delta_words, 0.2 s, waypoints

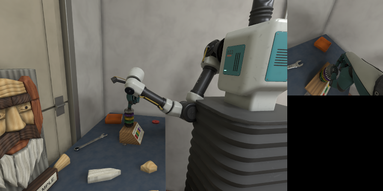R -73 257 763, -7 100 -1, -8 0 100, 12, tips 17 28 107, 17 67 108, 6 43 74, -9 40 66, -21 39 59. Base. Camera 1275, 1 23 97, 100 -4 0

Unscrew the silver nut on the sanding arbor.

R right 1 up 1 near 1 tipaway 0i500500500m500500500r500500500l500500500 B500500500
